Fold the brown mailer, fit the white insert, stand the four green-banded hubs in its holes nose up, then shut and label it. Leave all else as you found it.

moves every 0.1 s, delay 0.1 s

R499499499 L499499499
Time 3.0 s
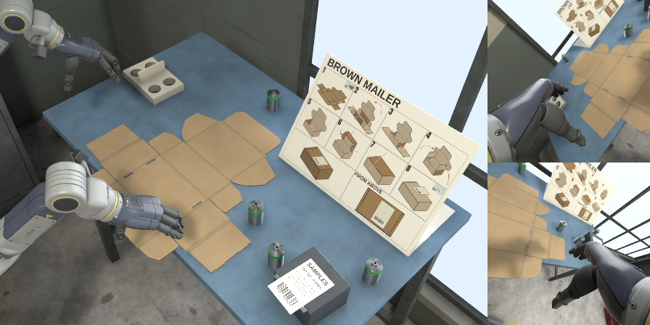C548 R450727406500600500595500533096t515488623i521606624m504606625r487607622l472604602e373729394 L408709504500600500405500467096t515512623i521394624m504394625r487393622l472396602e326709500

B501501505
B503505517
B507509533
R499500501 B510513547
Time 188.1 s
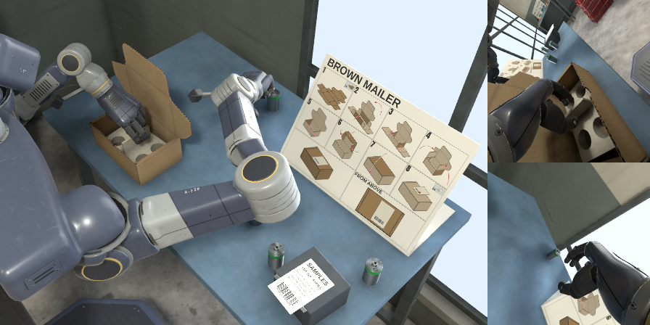C548 R507725501526594523514473595042t515518625i524575626m506575626r490540566l479539560e509669389 L428745498524596517430505571032t515476625i524430625m506430626r490460566l479461560e341744502

L500491499
hold
hold
R503504510t500497500i500504500m500504500 L498493500500499500500t500503500i500497500m500497500
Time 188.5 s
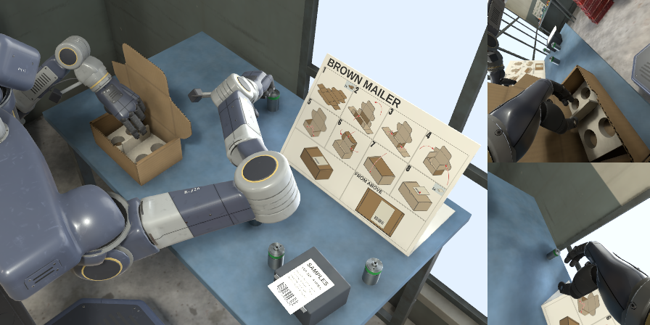C548 R507725501526594523514473595042t515518625i524575626m506575626r490540566l479539560e509669389 L428742498524596517430505571032t515476625i524430625m506430626r490460566l479461560e341742504

R507509523t500493500i500508500m500508500 L495487501500497500500t500507500i500493500m500493500
R510514535e496517533 L482486508498491499500
R513517542e492519539 L467487517496484498500
R514518546e488523543 L453490523495480498500
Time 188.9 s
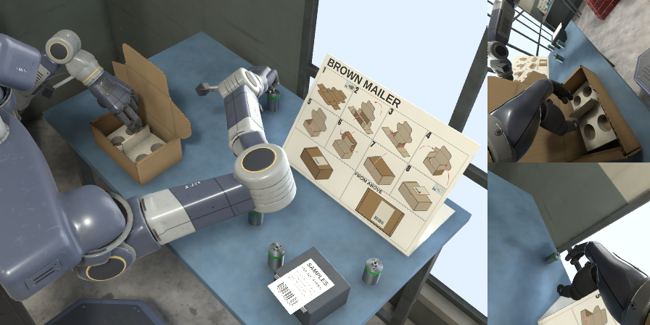C548 R512731516526594523514473595056t515512625i524583626m506583626r490540566l479539560e507676402 L421737502523596517421509561045t515483625i524423625m506423626r490460566l479461560e336741501

R515518547e484528544 L444494526495479498500
R514519544e480530543 L442496527495479498500
R513519539e476528539 L442497528495481499500
R510517528 L442497529495483500500
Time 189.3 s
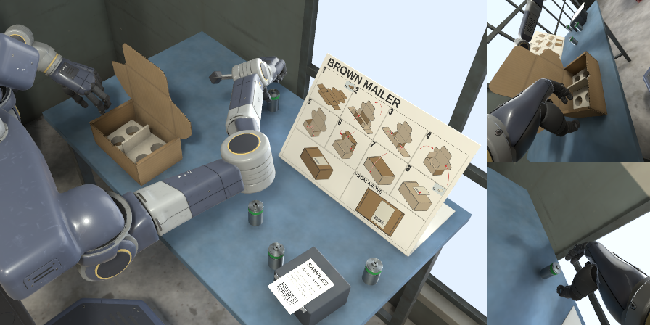C548 R519740537526594522514473595057t515511625i524583626m506583626r490540566l479539560e499688421 L392735516521596516406516529045t515483625i524423625m506423626r490460566l479461560e324746484

R506514517 L444497528496484500500
R503508507 L455497522497487500500e487495488
R501502501502500500500 L468498515498492500500e490494493
L483499507499496500500e495497498
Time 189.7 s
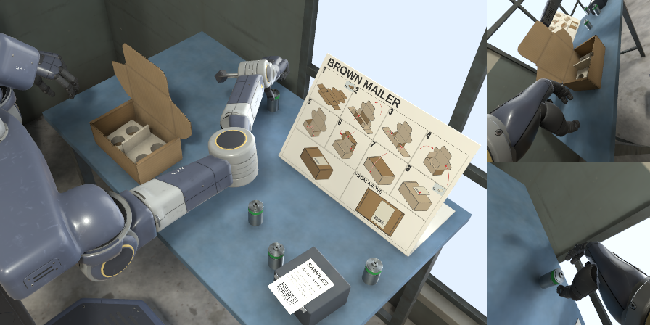C548 R520744541526594524514472595057t515511625i524583626m506583626r490540566l479539560e495693426 L375734525520597515402518513045t515483625i524423625m506423626r490460566l479461560e319745478

hold
hold
hold
hold
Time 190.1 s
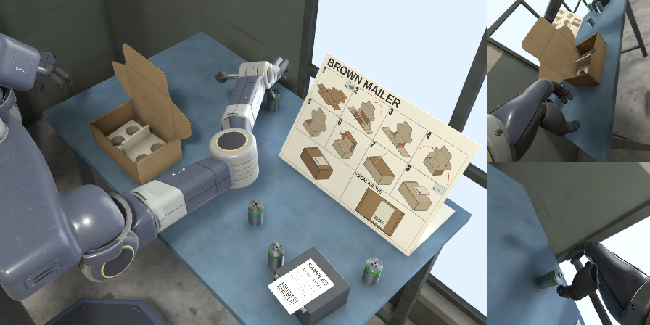C548 R520744541526594524514472595057t515511625i524583626m506583626r490540566l479539560e495693426 L374734525519597515402518512045t515483625i524423625m506423626r490460566l479461560e319745478

hold
R499498497
hold
L500499498
hold
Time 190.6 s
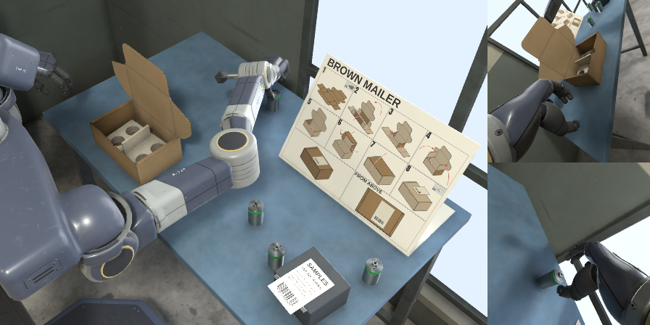C548 R520743540526594524514472595057t515511625i524583626m506583626r490540566l479539560e495693426 L374734525519597515402518512045t515483625i524423625m506423626r490460566l479461560e319745478

hold
R500508498t500506500i500496500m500495500
R500516497499500500500t500514500i500488500m500488500
R500518498i500488500m500488500
R500515499t500511500i500487500m500487500
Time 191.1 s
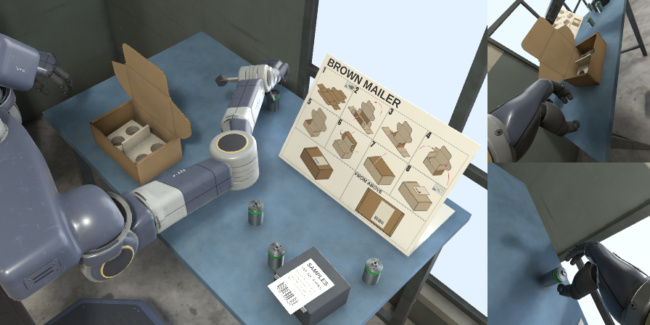C548 R520748540526594523514473595040t515520625i524575626m506575626r490540566l479539560e494696426 L374734525519597515402518512045t515483625i524423625m506423626r490460566l479461560e319745478

R500512498t500505500i500494500m500494500
R500507498t501510497i499495498m500495497r500500499l500500499
R499504498t504527491i498489496m500490495r500500497l500500497
Rt506539482i497481493m499483491
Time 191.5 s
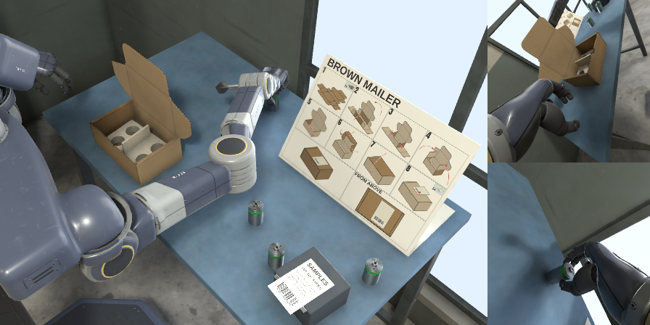C548 R520753540526594523514473595029t514525624i524570625m506569625r490540565l479539558e494698427 L374734525519597515402518512045t515483625i524423625m506423626r490460566l479461560e319745478

Rr500500497l501500497
Rt507538483i498478493m499480492r500500497l501501498
Ri498477493r500500497l501501498
R500500499r500500497l500500498
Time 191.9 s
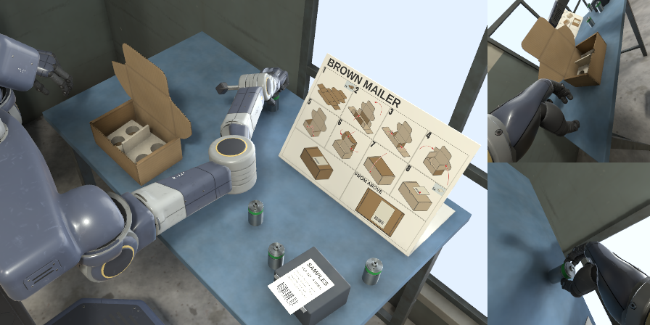C548 R520753540526594523514473595027t514527623i524570625m505568624r490540561l479540555e494698426 L374734525519597515402518512045t515483625i524423625m506423626r490460566l479461560e319745478

Rm501483493r500500497l500500498
hold
Rr499501498l500501498
hold
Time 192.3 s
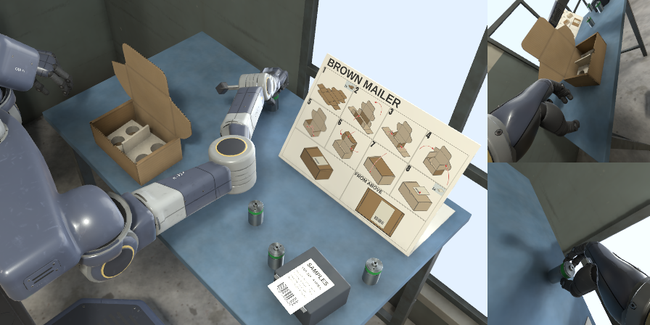C548 R520753540526594523514473595026t514527623i525570625m505567625r490540558l479540552e494698427 L374734525519597515402518512045t515483625i524423625m506423626r490460566l479461560e319745478

hold
R499492498r500501499l500501499
R498483496501499499500e505485496
R495467489502498498500e514476485
R490456479501497499500i495477492r500502499e519471475
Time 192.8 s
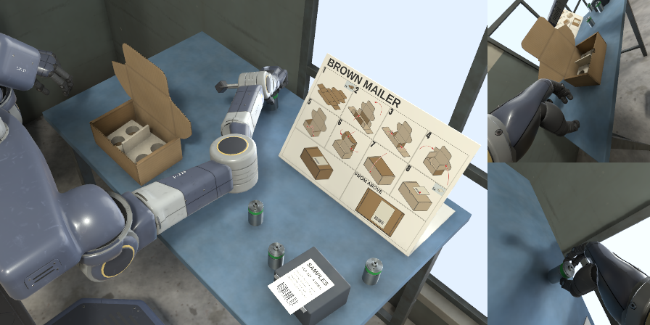C548 R519749539526594523513473595026t515527624i525570625m505566625r490541557l478541551e497692423 L375734525519597515402518512045t515483625i524423625m506423626r490460566l479461560e319744477

R485453471501497499500e520469469
R481456466501497499500e518468465
R478462462501496499500e515469464
R476466461501496499500e510468465
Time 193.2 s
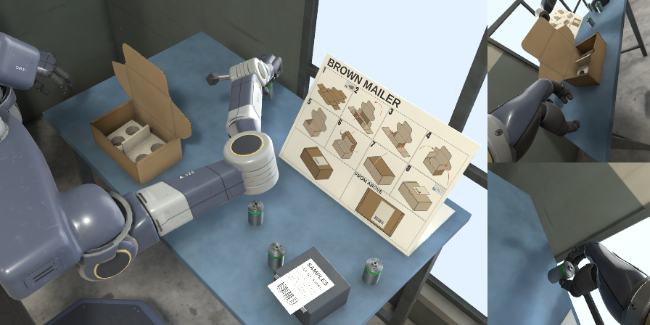C548 R512730527527593526508471595026t516527624i523570625m505565624r490543556l478542551e505678408 L374734525519597515402518512045t515483625i524423625m506423626r490460566l479461560e319745477

R475468460501497499500e507471465
R473470459500497499500e504474466
R472472459500497500500t503538483m501486493e504483466
R470473460500497500500e508502468
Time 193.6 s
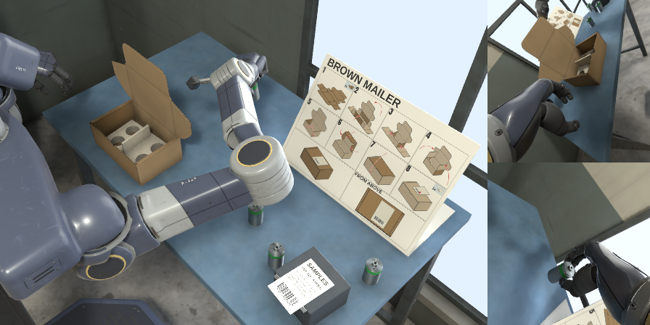C548 R501718510528592528502470595026t516527624i523570625m505565624r490543556l478542551e507667392 L374734525519597515402518512045t515483625i524423625m506423626r490460566l479461560e319745477

R468474461501497499500e510515472
R467475461501497499500e509520477
R465477462501497499500e505514483
R462479464501496499500t502538483m500486494e503510488
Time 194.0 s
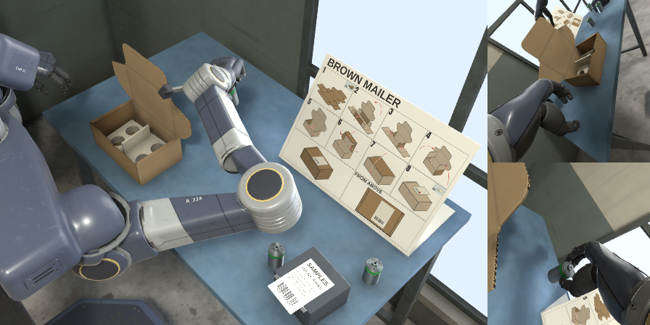C548 R487708493527591531498469595026t516527624i523570625m506565624r490543556l478542551e511674381 L375734525519597515402518512045t515483625i524423625m506423626r490460566l479461560e319745478

R458482468501495499500e501505495
R455486472501495499500e500500502
R452491479501495498500e499504519
R449496487501495498500e497501531
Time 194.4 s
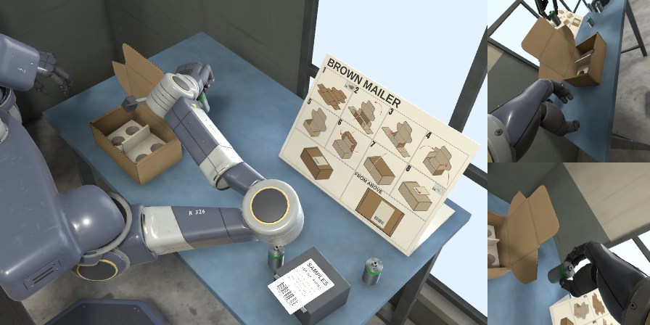C548 R469702480527590534491467594026t516527624i523570625m505565624r490543556l478542551e511676383 L374734525519597515402518512045t515483625i524423625m506423626r490460566l479461560e319744477

R448503499501495498500e492492541
R450510509501495498500e487490548
R454516518501495499500t502538483e483496551
R459520524501495499500e480502550
